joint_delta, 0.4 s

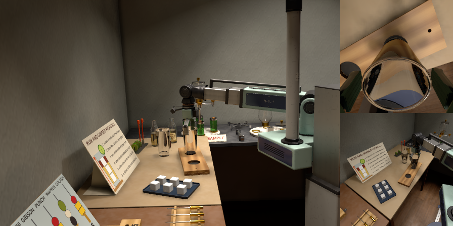R joints -47 95 54 99 0 -95 -4, 467 445 140, 0 0 -100, 78 -63 0, 96. Torso joints 685. Base. Camera -1237 1023 614, 95 -26 -20, -28 -96 -6

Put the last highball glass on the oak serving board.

R498538510509500462502500 B500500500
